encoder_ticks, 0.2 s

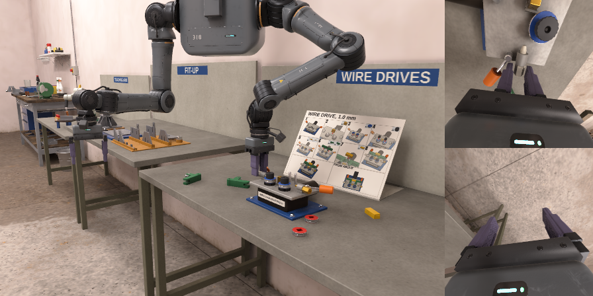R joints -2 0 17 102 10 -98 113, 407 -367 137, 4 1 -100, 65 -76 2, 94. L joints 51 49 -103 115 -58 -41 19, 252 210 93, 1 -1 -100, 79 -61 1, 27. Torso joints 633. Base. Camera 1463 452 442, -93 -29 -21, -29 96 -1
2025,2044,2236,3205,2162,934,3330,94,2626,2604,874,3361,1393,1586,2268,27,633,0,0,2048

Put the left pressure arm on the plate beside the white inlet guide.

2025,2044,2236,3205,2162,934,3330,94,2636,2610,881,3381,1368,1588,2290,27,633,0,0,2048
